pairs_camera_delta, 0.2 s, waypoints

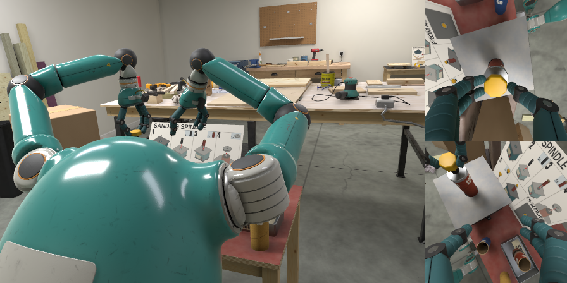R -85 -44 1053, -24 77 59, 75 -24 62, 84, tips 0 -51 145, 12 50 147, -12 50 147. L -263 -37 1105, 6 95 30, -63 27 -73, 36, tips 0 27 145, 12 -25 146, -12 -26 146. Base. Camera 1279, -6 -96 -29

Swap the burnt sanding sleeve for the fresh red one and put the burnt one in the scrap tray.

R: position x=+0 y=+0 z=+0 grip=+1 thumb thumb_x=+0 thumb_y=+0 thumb_z=+0 index index_x=+0 index_y=+1 index_z=+0 middle middle_x=+0 middle_y=+0 middle_z=+0 | L: position x=+0 y=+1 z=+0 rotation rx=+0.0 ry=-0.1 rz=+0.0 grip=+7 thumb thumb_x=+0 thumb_y=+4 thumb_z=+0 index index_x=+0 index_y=-3 index_z=+0 middle middle_x=+0 middle_y=-3 middle_z=+0 | base forward=+0 left=+0 turn_left=+0.0
